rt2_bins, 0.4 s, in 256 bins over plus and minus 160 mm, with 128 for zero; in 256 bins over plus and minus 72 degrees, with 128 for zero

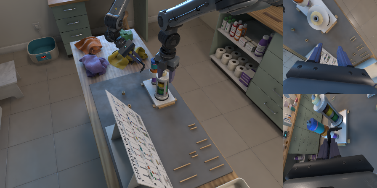R 435 -122 951, -52 64 -56, 82 21 -52, 11. L 398 143 1036, 0 0 -100, -57 82 0, 47. Base. Camera 741 789 1697, -22 -65 -73, -94 35 -2

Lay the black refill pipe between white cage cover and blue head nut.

0 115 177 184 116 170 121 254 149 192 114 128 128 165 127 128 128 128
